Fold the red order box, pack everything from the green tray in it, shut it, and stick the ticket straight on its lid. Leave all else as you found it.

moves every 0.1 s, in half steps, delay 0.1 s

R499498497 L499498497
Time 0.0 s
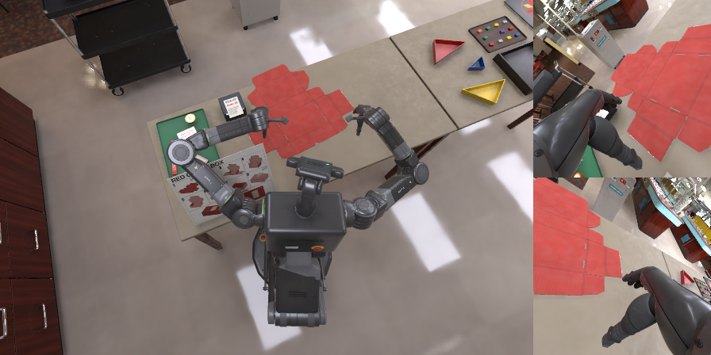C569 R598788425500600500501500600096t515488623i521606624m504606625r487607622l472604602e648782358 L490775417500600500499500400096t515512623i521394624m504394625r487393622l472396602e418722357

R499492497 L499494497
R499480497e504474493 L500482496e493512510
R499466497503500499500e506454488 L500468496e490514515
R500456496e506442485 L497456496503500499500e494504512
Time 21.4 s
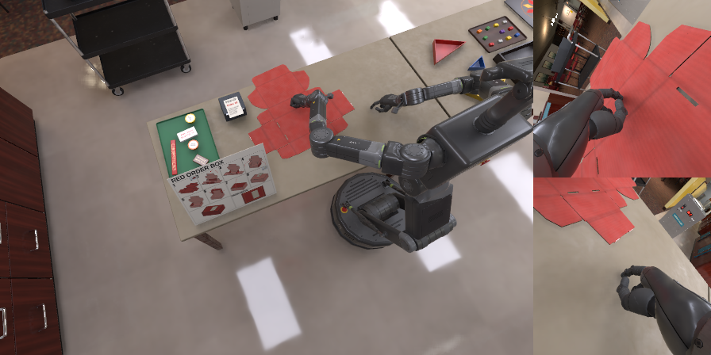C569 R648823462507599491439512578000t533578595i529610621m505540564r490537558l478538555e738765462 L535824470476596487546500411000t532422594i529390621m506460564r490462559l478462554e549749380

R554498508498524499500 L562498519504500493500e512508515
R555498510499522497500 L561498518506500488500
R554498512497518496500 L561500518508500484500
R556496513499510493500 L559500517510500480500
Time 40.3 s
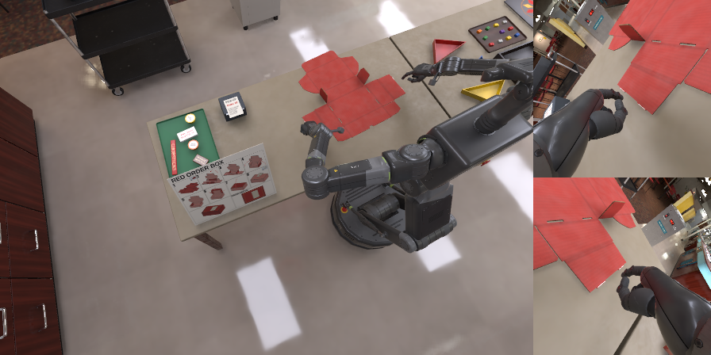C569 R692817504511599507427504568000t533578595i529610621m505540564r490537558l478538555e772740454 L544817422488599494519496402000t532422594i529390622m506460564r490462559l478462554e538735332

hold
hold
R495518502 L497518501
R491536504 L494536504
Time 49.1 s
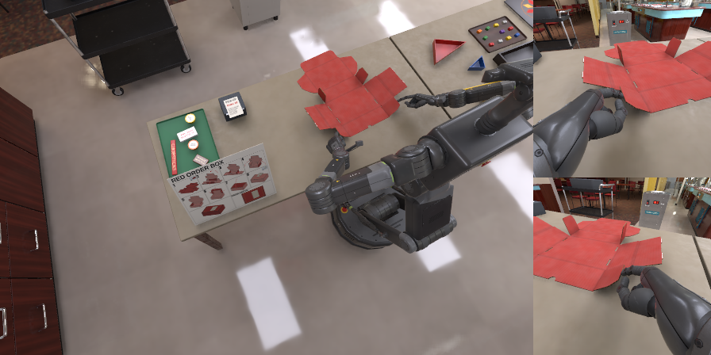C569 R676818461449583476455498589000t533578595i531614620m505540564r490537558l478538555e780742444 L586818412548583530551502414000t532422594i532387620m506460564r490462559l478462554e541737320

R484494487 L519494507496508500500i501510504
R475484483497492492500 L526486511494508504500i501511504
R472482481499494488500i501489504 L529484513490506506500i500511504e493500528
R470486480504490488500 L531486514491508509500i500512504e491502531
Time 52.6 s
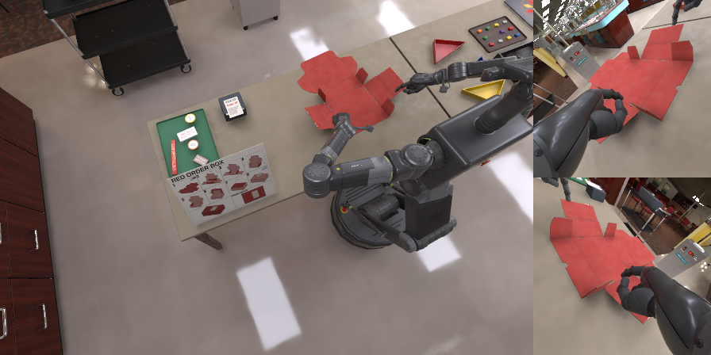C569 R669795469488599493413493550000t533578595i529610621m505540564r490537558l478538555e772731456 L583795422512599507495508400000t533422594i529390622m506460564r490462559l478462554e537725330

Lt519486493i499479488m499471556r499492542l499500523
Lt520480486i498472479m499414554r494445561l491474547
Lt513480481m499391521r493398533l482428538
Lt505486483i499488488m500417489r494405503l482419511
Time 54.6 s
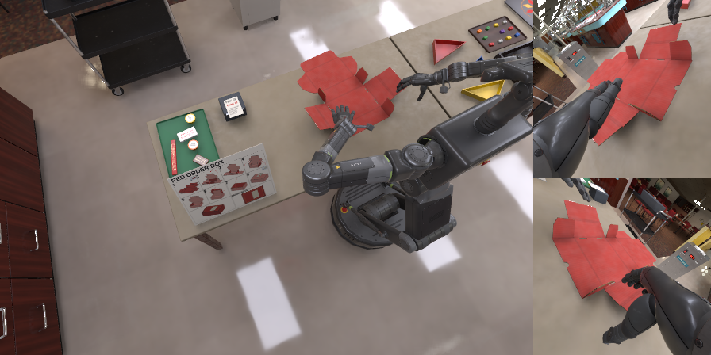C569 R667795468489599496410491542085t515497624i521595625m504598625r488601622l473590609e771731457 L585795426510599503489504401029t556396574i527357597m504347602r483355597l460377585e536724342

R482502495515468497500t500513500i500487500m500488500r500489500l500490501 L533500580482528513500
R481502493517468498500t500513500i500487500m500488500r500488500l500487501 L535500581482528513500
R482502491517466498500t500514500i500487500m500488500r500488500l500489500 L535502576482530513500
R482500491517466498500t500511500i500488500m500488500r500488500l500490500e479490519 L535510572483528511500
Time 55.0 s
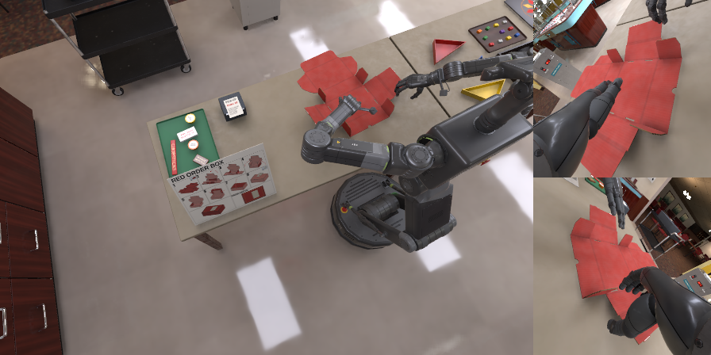C569 R664796468491599506402490518053t515514624i521579625m504584625r488586622l473580610e767731460 L592796443499599487468487406029t556396574i527357597m504347602r483355597l460377585e540719370

R481500493517468498500t500509500i500488500m500488500r500488500l500490500e479490519 L533524567485528512500
R481500493515468497500t500508500i500496500m500488500r500488500l500496500 L529546553485528512500
R482502491514468498500t500502500i500495500m500495500r500489500l500496500 L521564538485526512500
R481502488516468499500t500503500i500498500m500495500r500495500 L517580524488520510500e543538560
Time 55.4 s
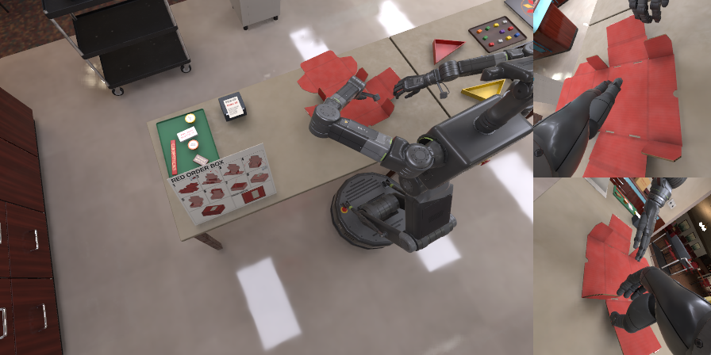C569 R660796467490598515401491493028t515525624i521568625m504569625r488571622l472570610e763730464 L598803456486596476451472417029t556396574i527356597m504347602r483355597l460377585e550722391

R482500491517468498500t500499500i500499500m500499500r500496500 L512582515493514505500e536542543
R480500490515466497500t500508498i500497499m500497499 L511572510e527542527
R480500490515468497500t500502500i500499500m500498500r500499500 L505558507502502501500e519536516
R481500488517468498500t500506499i500497500m500498500 L504542505
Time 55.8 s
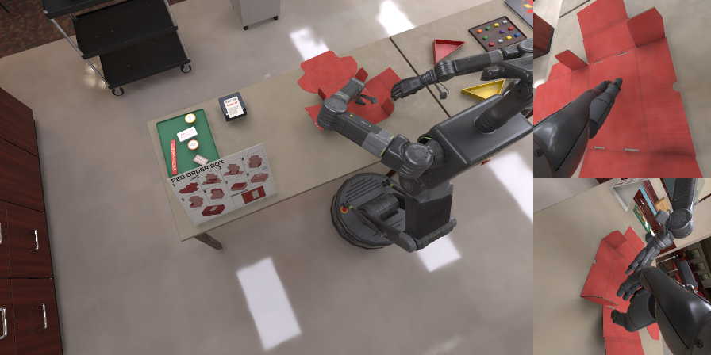C569 R656797466487596524405495468022t515528624i521565625m504566625r488566622l472569610e758729467 L600819459481594472446466423029t556396574i527356597m504347602r483355597l460377585e556731399

R484504492515470497500t501511497i500494498m500497499 L504530502
R491524495508482497500t500501500i500499500m500499500 L502526496
R497540501t500496501i500503500m500501500
R501546503i500505502 Lm500504506
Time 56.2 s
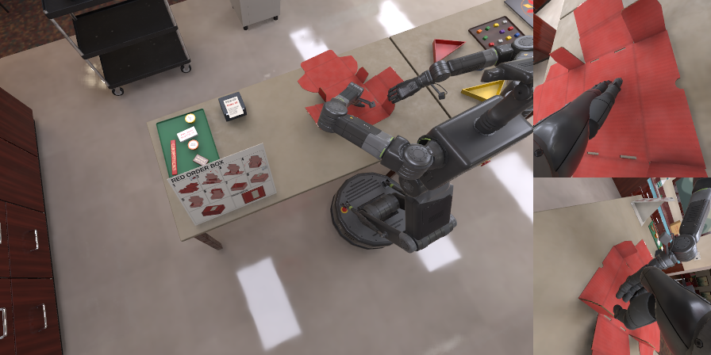C569 R653800464484594530412500452013t516535623i521561624m504564625r488566622l472569610e754730469 L601823461483596477445471422032t556396574i527356597m505342595r483355597l460377585e556733398

R501548503 Lm500505506
R500548500 Lm500507509
R500542500 Lm500510512
R500524500
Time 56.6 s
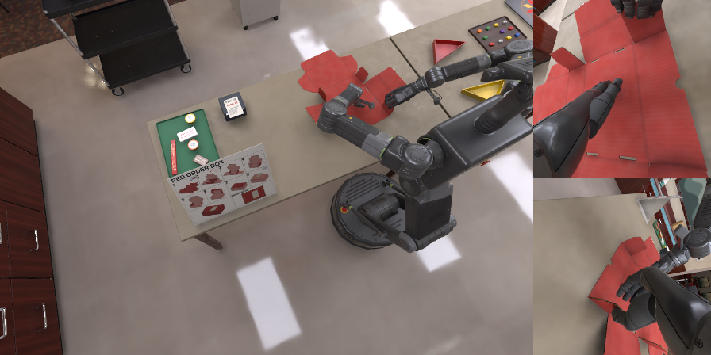C569 R653811464484594530412500452022t515529624i521566626m504566625r488566622l472569610e752735469 L601824461483596477445472422032t556396574i527356596m504341595r483355597l460377585e556733398

R500508500 Lm500508510
Lm500509511
Lm500510511
Lm500511512
Lm500511513
L496512494487500507500m500510512
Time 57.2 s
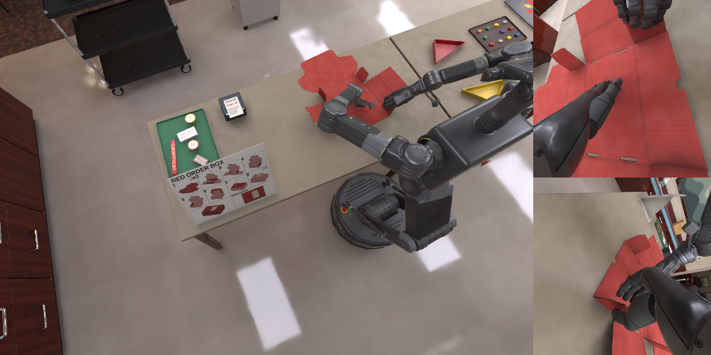C569 R653813464484594530412500452022t515529624i521566626m504566625r488566622l472569610e752736469 L601823461483596478445472422031t556396574i527356596m504343597r483355597l460377585e556733398

Lm500511512
Lm500513514
Lm500514515
Lm500513514
Lm500514514
R497498501 Lm500514515
R496498503 Lm500515515
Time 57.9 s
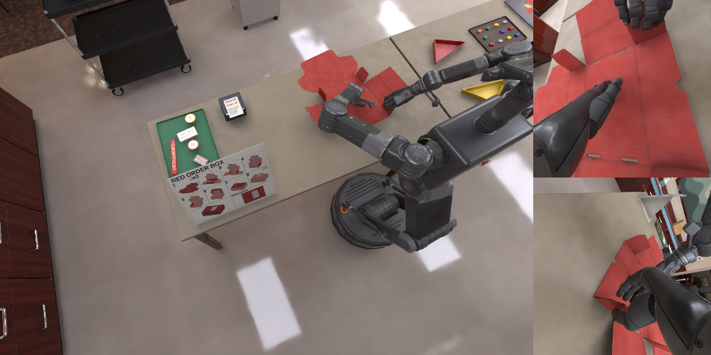C569 R653813464484594530412500452022t515529624i521566626m504566625r488566622l472569610e752736469 L602823462483596478444472422030t556396574i527356596m504344599r483355597l460377585e556733398

hold
Lm501516516
hold
Ri500498499r500499500l500499500 Lm501516516
Rt500505500i500493499m500496500r500495500l500494500 Lm501517517
hold
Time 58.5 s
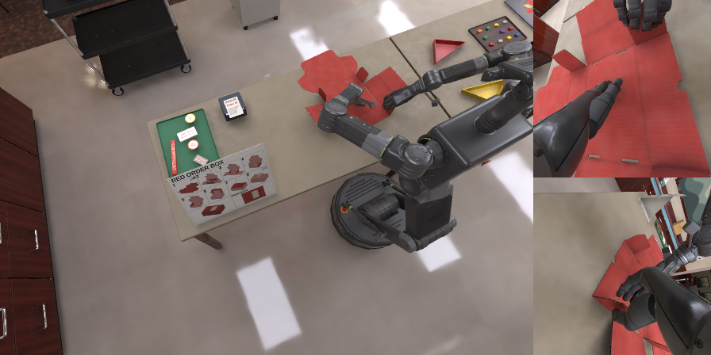C569 R653813465484594530412500452020t515529624i521563625m504565625r488565622l472567610e751736469 L602823462483596478444473422030t556396574i527356596m504345600r483355597l460377585e556733398

Ri500496500m500496500r500495500l500494500 Lm500517517
Rt500503500i500496500m500495500r500495500l500494500
Rt500503500i500496500r500495500l500494500 Lm500518516
Rt500503500i500496500m500495500r500495500l500494500
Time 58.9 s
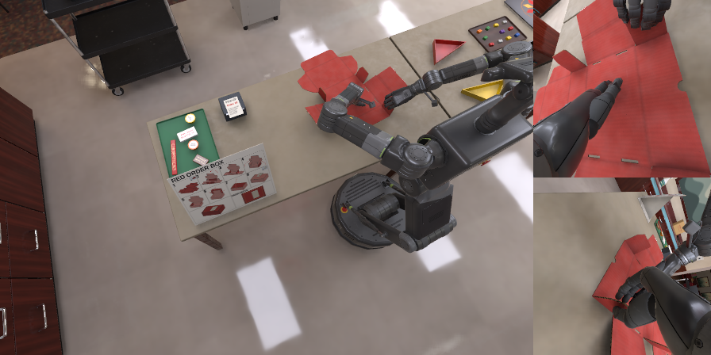C569 R653813465484594530412500452009t515534624i521557625m504559625r488558622l472559610e751736469 L602823462483596478444473422030t556396574i527356596m504346601r483355597l460377585e556733398

Rt500504500i500496500m500495500r500495500l500494500
Rt500504500i500496500m500495500r500495500
Rt500504500i500496500m500495500r500495500
Ri500496500m500496500
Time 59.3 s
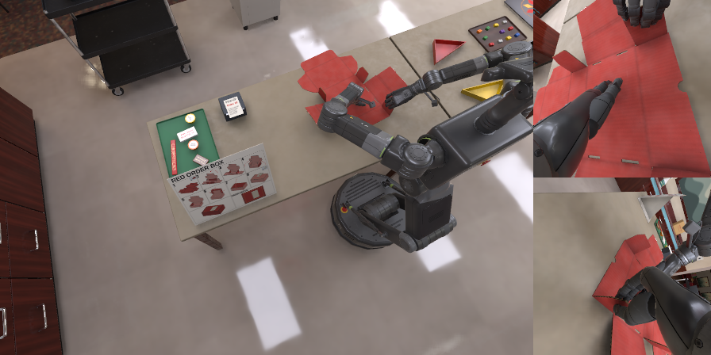C569 R653813465484594530412500452001t515537625i521553625m504554625r488553622l472553610e752736469 L602823462483596478444473422029t556396574i527356596m504346601r483355597l460377585e556733398

R496498503498500499500t500507498i500497499m500499499r500497500l501498500 Lm501517516
R491492509493500496500t501515494i499494497m500499498r500497499
R485488517486500493500t502521491i499492495m500497497r500497498
R479484523481500488500t502519492i499492496r501496498
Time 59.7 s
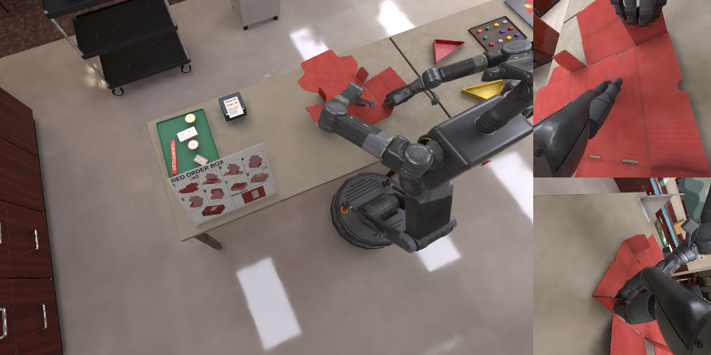C569 R652812466487596524412500452000t516539624i521552625m504553624r487552623l473551610e749734471 L602823462483596478444473422030t556396574i527356596m504346601r483355597l460377585e556733398

R475484530480500487500t501519492i499490496m500495498l500498499e458476521 Lm501518516
R469484538475500487500t501518493
R467488546473500486500r501494497
R465492545472502485500i499491497 Lm504518516
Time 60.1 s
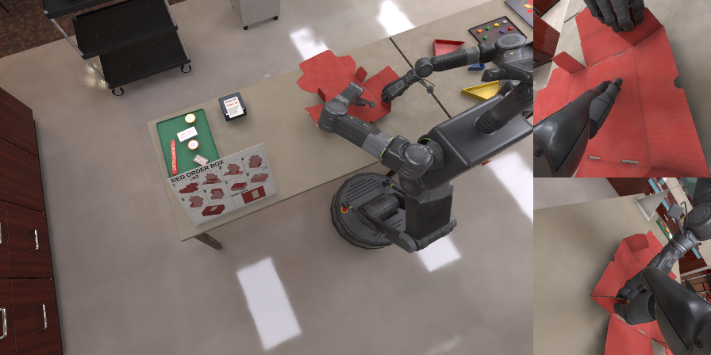C569 R647809472497600506412500452000t516539624i521551625m504553625r488553623l473549609e739731475 L602823462483596478445473421029t556396574i527356596m501347602r483355597l460377585e556733398

R466500548472502485500 Lm505518516
R468508549472502485500
R471518548471500483500 Lm506518516
R474524545472500484500
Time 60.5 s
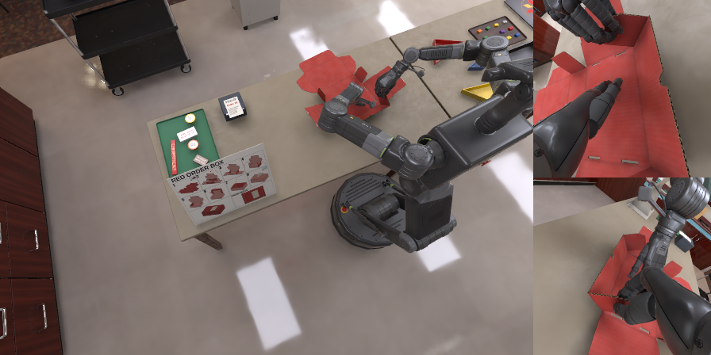C569 R642810480509598484412500452000t517539624i520551625m504553625r487554623l473549609e725737477 L602823462483596478445473421029t556396574i527356596m502347602r483355597l460377585e556733398

R474532541472502484500 Lm506518516
R480536535474502484500t499519493m501495498 Lm506518516
R483536525476500485500 Lm506518516
R488536519480500487500
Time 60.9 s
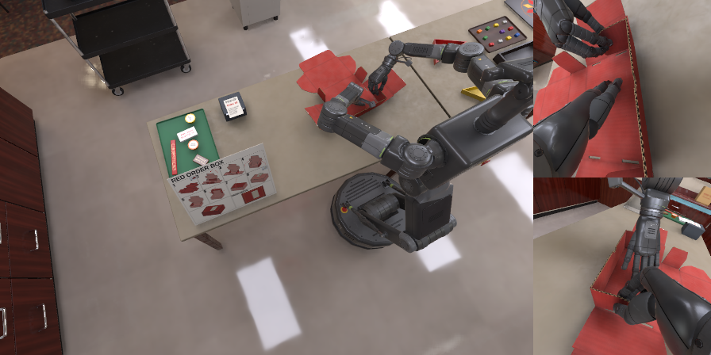C569 R638815487519592465412500452000t517539624i520551625m504553625r487553623l473549609e704744474 L601823462483596478445473421029t556396574i527356596m504347602r483355597l460377585e556733398

R493528510486502493500t499510497i500496499m500498499r500496498 Lm506518516
R496520503496502495500t500500499i500501500m499500500r500501500
R500512500499500497500t500499500m499502500l500501500
R501508498i500502500m500502500r500503501l500502500
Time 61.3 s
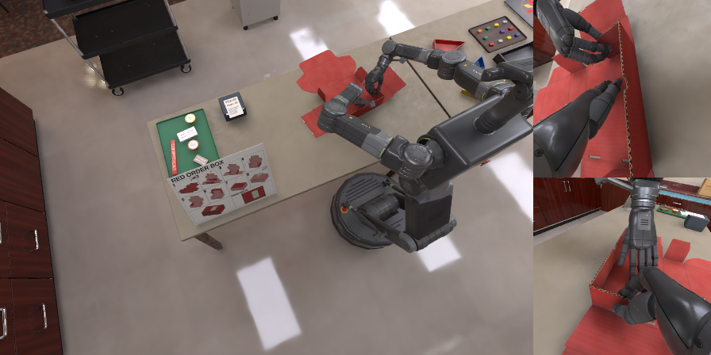C569 R637818489522588458412500452001t517537624i520552625m504554625r487553622l473549609e693748471 L601823462484596478445473421029t556396574i527356596m504347602r483355597l460377585e556733398

Rt500499500i500502500m500503500r500504500l500503500
Rt500498500i500503500m500503500r500504500l500504500
Rt499492500i500511500m500509500r501507499l499512501
Rt498492500i500511500m500509500r500510499l500514500
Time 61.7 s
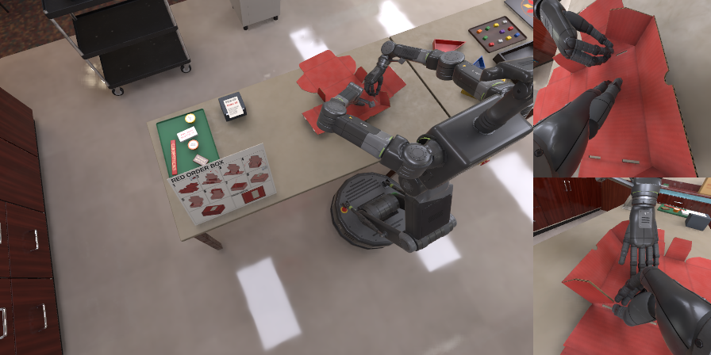C569 R637818488523588458412500452008t517534624i520556625m504558625r488558622l472555609e693748471 L601823462484596478445473421029t556396574i527356596m505347602r483355597l460377585e556733398

Rr500508499
Rl500507500
hold
Ri501501500
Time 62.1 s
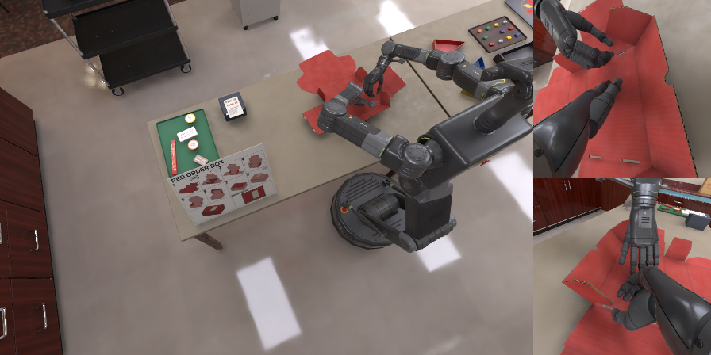C569 R637818489523588458412500452021t515528624i520565625m504565625r488566621l472567609e693748471 L601823462484596478445473421029t556396574i527356596m505347602r483355597l460377585e556733398

R501482498502500501500 Lm504518516
R501450498505500503500e549460523
R498428504514500507500e567442532 L498504483485498508500
R494424512523500512500e565440527 L498480483485492508500
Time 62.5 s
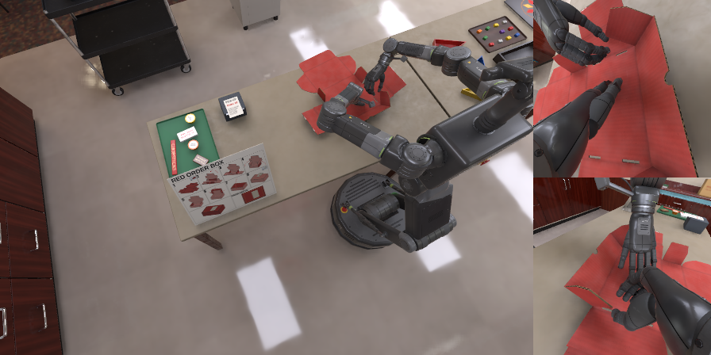C569 R637810489520591463412500452022t515528624i521565625m504565625r488566621l472567609e702741475 L601822462484596477446472421029t556396574i527356596m506348603r483355597l460377585e556732398

R488438528528500516500 L500466491487484507500
R476456546531500518500 L509466505491474504500m501514511
R470476559531500518500 L518474518494468504500m499503503
R468486562532500516500 L525484526495466502500m497489492
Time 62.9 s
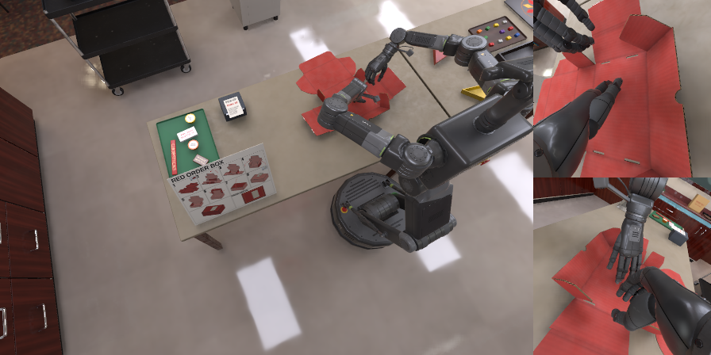C569 R632801499509598484412500452022t515528624i521565625m504565625r488566621l472567609e707735477 L603816463486594470461467414020t556396574i527356596m509365619r483355597l460377585e557728400

R471488561532500516500 L527496530497468501500m496485488
R471488561531500518500e485492499 L528506528500468500500m497487488e532502530
R472496560531500518500 L521518520502470501500
R471510557534500517500 L511530510502474501500m499495494
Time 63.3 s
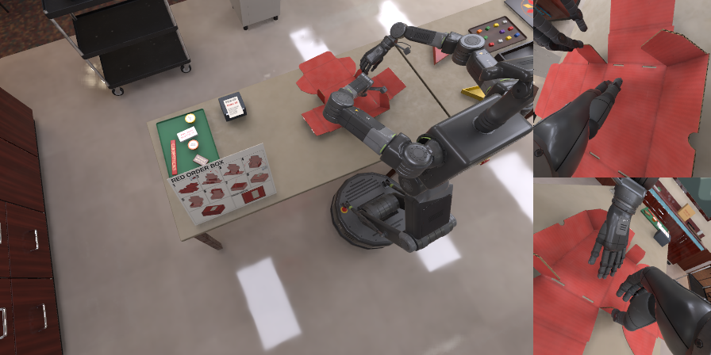C569 R625799514496600507412500452022t515528624i521565625m504565625r488566621l472567609e704733477 L609818469494594467482466408028t556396574i527356596m505350606r483355597l460377585e564729406

R479532541527500514500 L502538501500484500500
R487552520518500509500 L501538498
R496558507509500505500 L498534495497498501500
R499548502 Lm499502503
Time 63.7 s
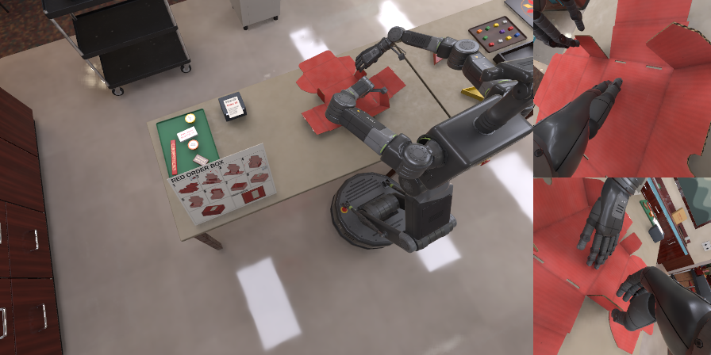C569 R622808520489597521412500452022t515528624i521565625m504565625r488566621l472567609e701740475 L610823470496595470489470405032t556396574i527356596m505341595r483355597l460377585e565733407

R499532502 Lm499504505
Lm499505506
R500502500 L496516494488500501500m499505507
Lm499506508r500501501
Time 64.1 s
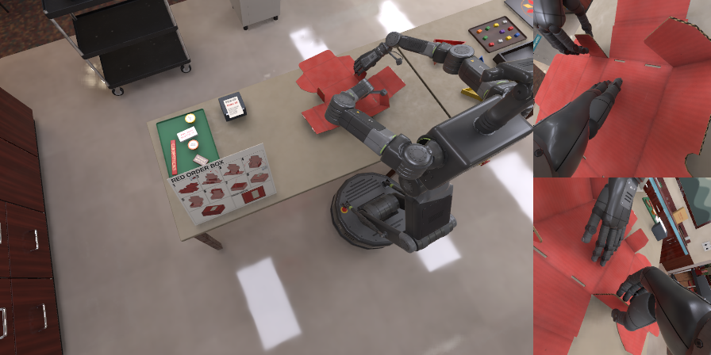C569 R621813520489597521412500452022t515528624i521565625m504565625r488566621l472567609e699743474 L610824470497596472489472405032t556396574i527356596m505341595r483355597l460377585e565733406

Lm499507509
Lm499508510
Rt500503500i500498500m500497500r500498500l500497500 Lm499509511
Rt500505500i500496500m500495500r500495500l500495500 L497514492m499509512
Ri500496500l501494500 Lm499510512
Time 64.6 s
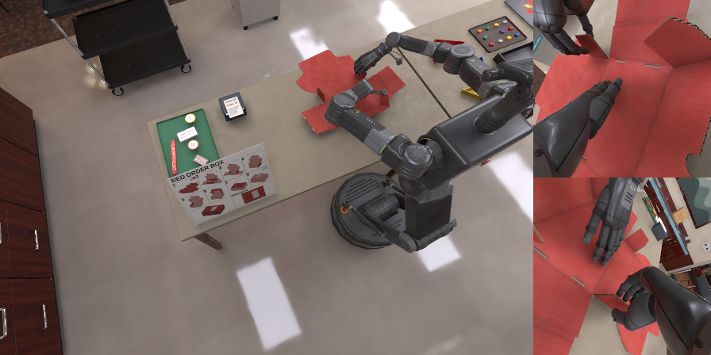C569 R622813520489597521412500452018t515530624i521564625m504563625r488564621l472565609e699743474 L610824470497596472489472405032t556396574i527356596m504342596r482355597l460377585e564733406

Rt500504500i500495500m500495500r500495500l501494500 Lm499512514
Rt500504500i500495500m500495500r500495500l500494500 Lm499514516
Rt500504500i500495500m500495500r500495500l500495500 Lm499515516
Rt500504500i500495500m500495500r500495500l500495500 Lm500515516
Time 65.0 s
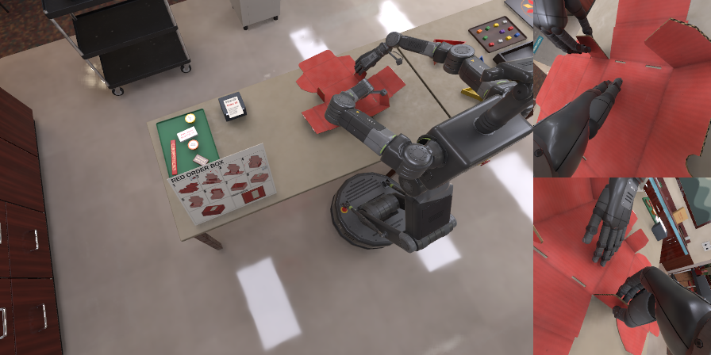C569 R622813520489597521412500452007t515535624i521558625m504557625r488558621l472558609e699743474 L610823471497596473489473404031t556396574i527356596m504343598r483355598l460377585e564733406

Rt500504500i500495500m500495500r500495500l500495500 Lm500515515
Rt500504500i500495500m500495500r500495500 Lm500515515
Ri500495500m500499500r500496500 Lm500515515
Rt500507497i499497498m501498498r500495500l500497500 Lm500515515
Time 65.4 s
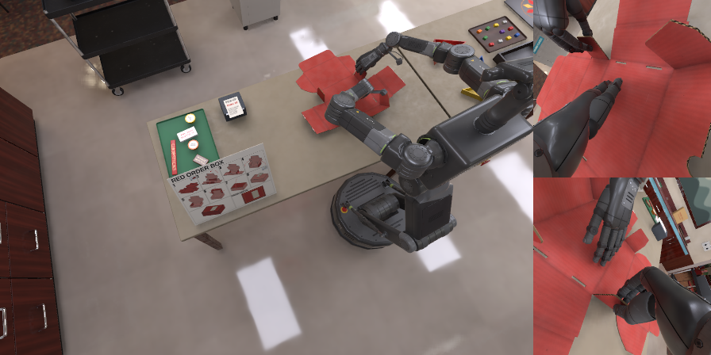C569 R622813520489597521412500452001t515537625i521553626m503553626r487552622l472553609e699743474 L610823471497596473489473404030t556396574i527356596m504344599r483355598l460377585e564733406

Rt501515494i499494497m501497497 Lm500516515
Rt502521491i499492495m501495497r500497499 Lm500517516
R495494502502498501500t502520492r501496498
R493488501504496502500m500495498 Lm499517516
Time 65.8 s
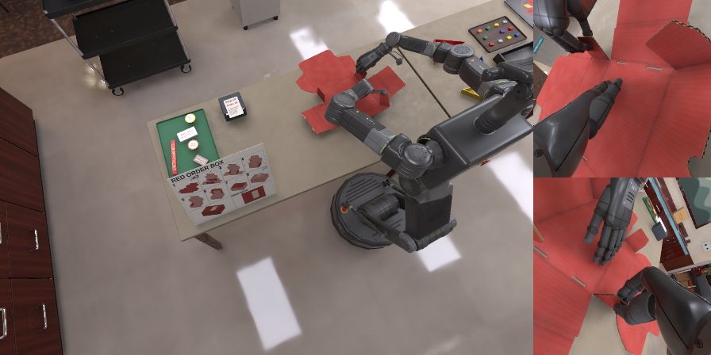C569 R622813521488597521413500451000t516539624i521552624m504552625r487551622l472551609e699743474 L610823471497596473489473404030t556396574i527356596m504345600r483355598l460377585e564733406

R497484492505498503500i499492497 Lm499517516
R506478480507500504500e554478514 Lm499518517
R514476469508500506500e569474515
R516480461510500507500
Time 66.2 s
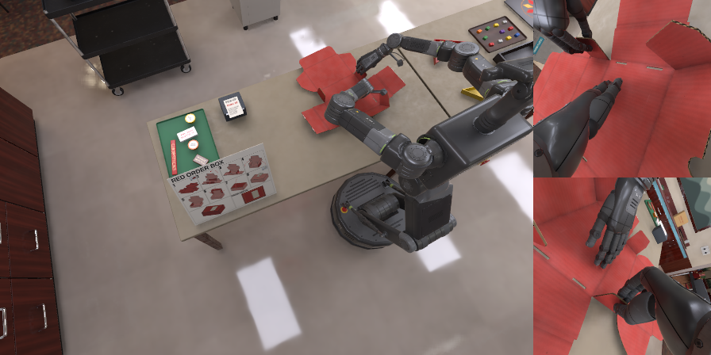C569 R622811517486595526413501450000t516539624i521552625m504552625r487551622l472551609e708740476 L610823471497596473489473404030t556396574i527356596m505346601r482355598l460377585e564733406

R518486455508502506500 Lm499518517
R520492452508502506500
R523500451508500506500
R523510451509500505500
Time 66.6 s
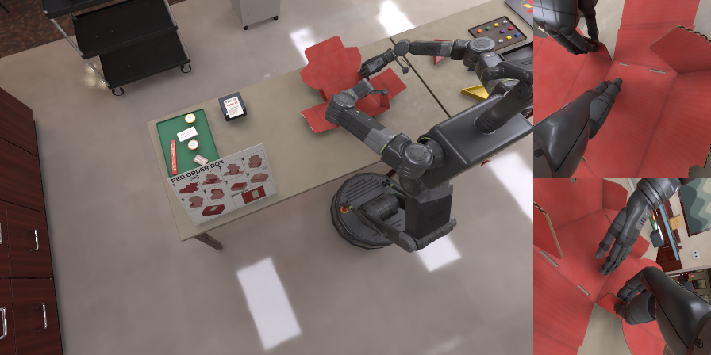C569 R626809509481592534413500451000t514539624i520552625m504552625r487551622l472551609e721737477 L610823471497597474489474404028t556396574i527356596m506348604r483355598l460377585e564733406

R523520456507500504500e538488500 Lm496515513
R523528456507500504500 Lm496514513
R523536460505500503500
R522542466505500503500t506519493 Lm496514513
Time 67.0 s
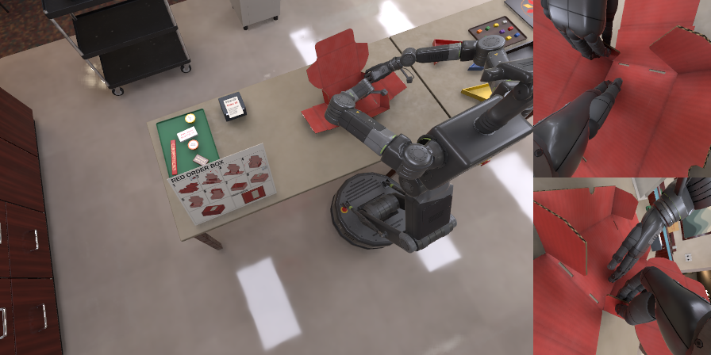C569 R630812501477588540413500451000t512539624i520552625m504552625r487551622l472551609e728735477 L610823471497597474489474404029t556396574i527356596m506348603r483355598l460377585e564733406

R519546472504498502500t507519493l501499499 Lm495514513
R515544480504500500500
R507534490
R504520497t507519493m500496499l499500500 Lm496514513
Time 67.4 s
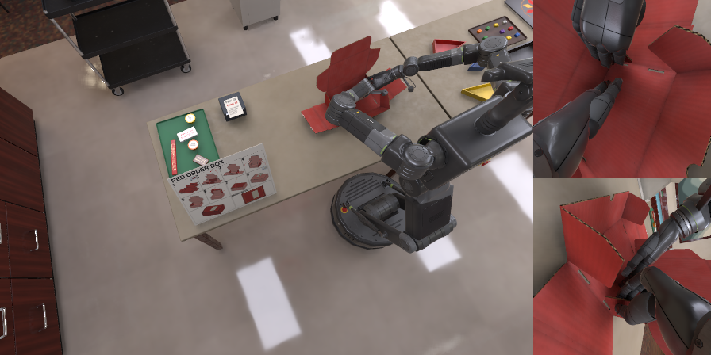C569 R632817497474586544413500450000t513539624i520552625m504552625r487551622l473551609e729735477 L610823471497596474489474404029t556396574i527356596m505347603r483355598l460377585e564733406

R504516502496500498500
hold
Lm496514512
hold
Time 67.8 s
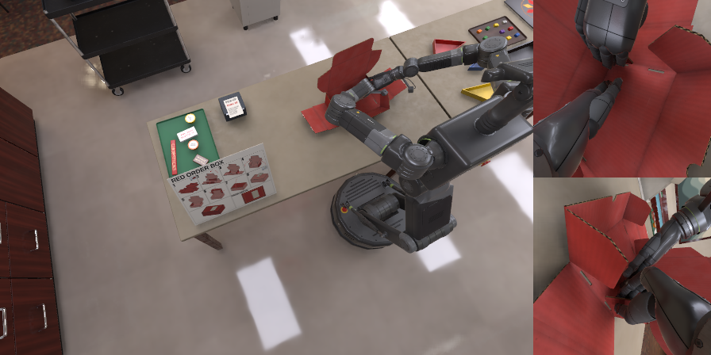C569 R632817497474586544414499450000t514540624i520553625m504552625r487551622l472551609e730736476 L610823471497596474488473404029t556396574i527356596m505347602r483355598l460377585e564733406

L492516489
L492494489
L489476487486500502500m496515513
L482474477497510496500m497514512
L477482470510522489500m499508507e456484459
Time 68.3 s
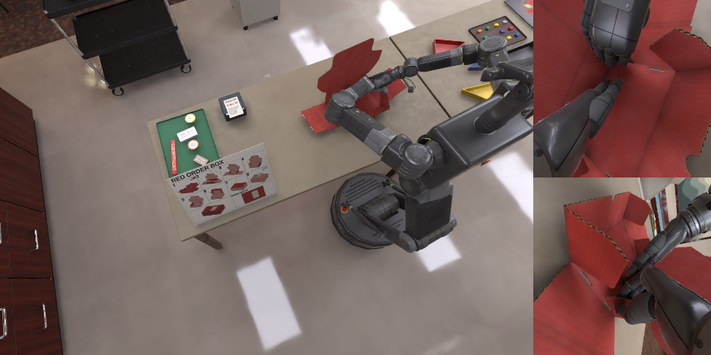C569 R632817497474586544414499450000t515540624i521553625m504552625r488551622l472551609e730736476 L608819468496596471486471405022t556396574i527356596m501361614r483355598l460377585e561731404

L474484468518526487500m502493495e449492447
Rt506518493r501495498l501499500 L474486468521526486500m503490492e450500440
L474488468522526484500m503490491e452502437
L474488468523526485500m502491491
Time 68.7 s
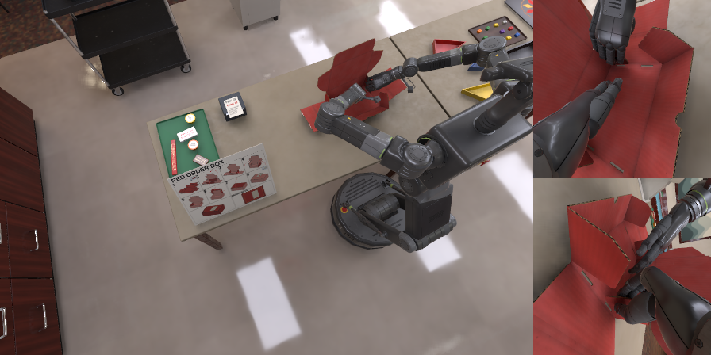C569 R632818497474586543413499450000t515540624i521553625m504552625r488550622l472550609e730736476 L603817463502599487465488407026t556396574i527356596m503353608r483355598l460377585e551730391

L475488469523526487500
L476490468521528486500
L474488471522528484500e470514435
L474488471523526485500e474548419
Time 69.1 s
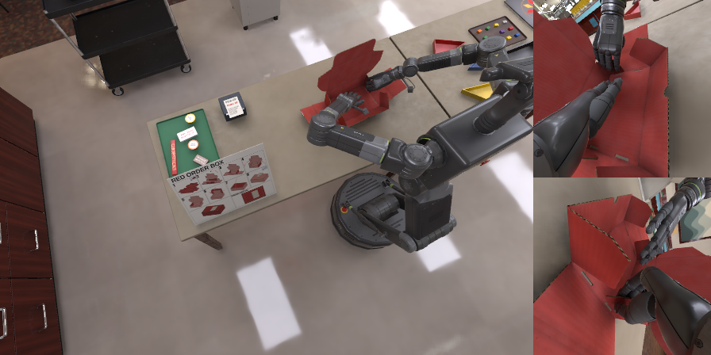C569 R632818497474586543413499450000t515540624i521553625m504552625r488550622l473550609e730736476 L598814457512599502447508416029t556396574i527356596m504347602r483355598l460377585e543731378

L474490471523526487500
L473492470523526487500
L474490471523528485500
L474490471525528486500
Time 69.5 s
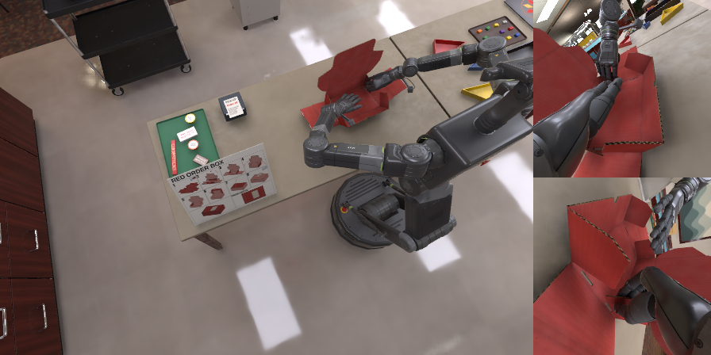C569 R632818497474586544413499450000t515540624i521553625m504552625r488550622l473550609e730736476 L592812451523596516434527430029t556396574i527356596m504347602r483355598l460377585e541744361

L476490472525528486500
L475498474519524485500
Rt506517493l499499500 L485526477501514485500
L496550482487504486500
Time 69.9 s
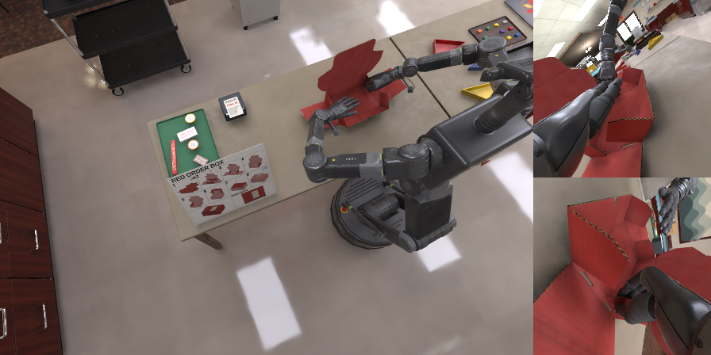C569 R632818497474586544413499450000t515540624i521553625m504552625r488550622l472550609e730736476 L587813446537590522428542445029t556396574i527356596m504347602r483355598l460377585e543753353

L501546494487500491500
L499528506494500495500
L496516516495500497500
L493512523e508504533
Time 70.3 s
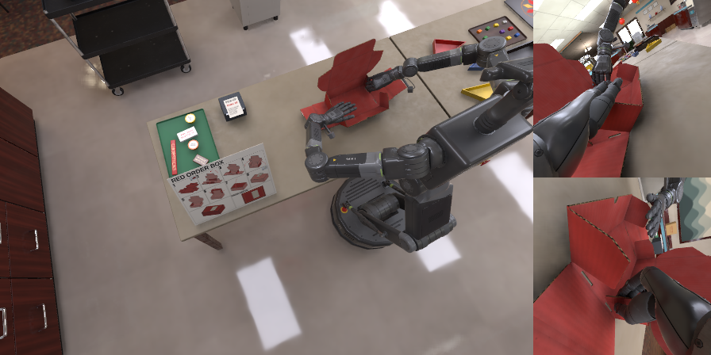C569 R632818497474586544413499450000t515540624i521553625m504552625r488550622l472550609e729736476 L587821446542590516430543442029t556396574i527356596m504347602r483355598l460377585e546758357

L494510529496500498500
L493510530496500498500t500500501
L497516532495500497500
L499520533
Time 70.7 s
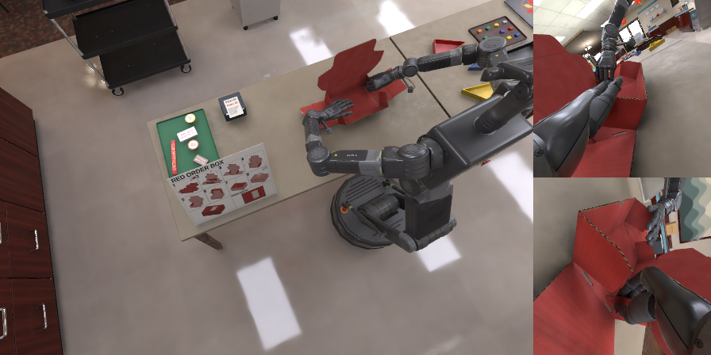C569 R632818497474586544413499450000t516540624i521554625m504552625r488550622l472550609e729736476 L585821453544589514431543441029t558396573i527356596m504347602r483355598l460377585e548759365

L501526532496500500500t497500502
L505530530496500500500t495500503
L511532522t495500503
L514530512t500502503
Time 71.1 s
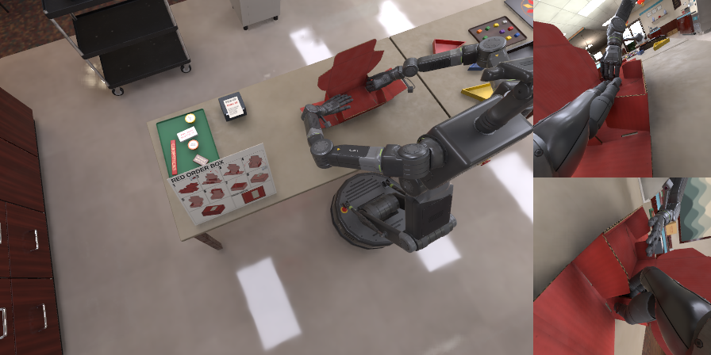C569 R632818497474586543413499450000t516540624i521554625m504552625r488550622l472550609e729736476 L586823460546588511432543440027t552394573i527356596m504347602r483355598l460377585e553761374

L514528503t503503503
L512520499t504503503
L509520496
L505520494499500502500t504503502
